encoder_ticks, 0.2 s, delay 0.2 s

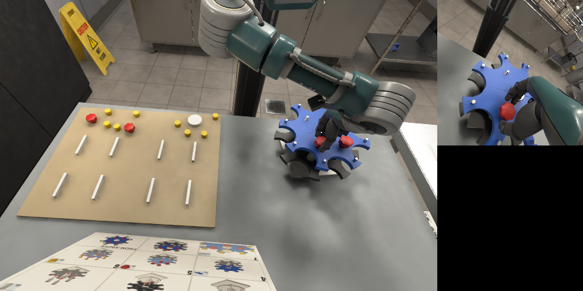R joints 83 20 -95 71 117 -88 -105, 510 -3 157, 8 -4 -100, -90 43 -9, 39, tips 15 20 124, 24 74 126, 6 74 125, -10 41 66, -22 40 59. Torso joints 821. Base. Camera 808 -357 611, -58 13 -81, 17 98 4
2988,2273,962,2861,3378,1044,848,39,15,20,124,24,74,126,6,74,125,-10,41,66,-22,40,59,821,0,0,2048

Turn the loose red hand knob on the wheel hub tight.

2989,2274,961,2866,3375,1050,850,29,15,25,124,24,68,126,6,70,126,-10,41,66,-21,40,59,821,0,0,2048
